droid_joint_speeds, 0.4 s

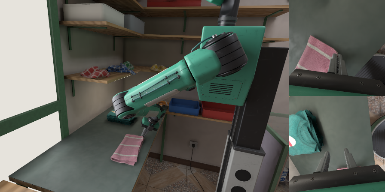R joints 24 48 -52 119 33 -85 -31, 480 -249 932, 28 -3 -96, -96 6 -28, 39. L joints 58 4 -114 93 28 -75 -133, 432 -94 835, 42 -5 -91, -82 -45 -36, 3. Torso joints 823. Base. Camera 144 827 1387, 30 -91 -28, -95 -32 5

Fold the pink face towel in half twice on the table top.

[0.00, 0.00, 0.00, 0.00, 0.00, 0.00, 0.00, 0.64, 0.01, -0.01, -0.01, 0.02, -0.01, -0.03, 0.00, 0.86, 0.000, 0.000, 0.000, 0.000]
